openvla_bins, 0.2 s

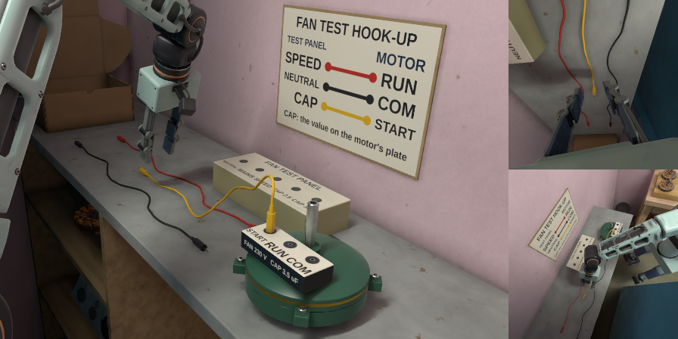R -192 -44 988, -26 70 66, -70 34 -63, 44. Base. Camera 429, 5 -93 -38

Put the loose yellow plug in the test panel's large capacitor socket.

124 128 140 142 131 151 82 128 128 128
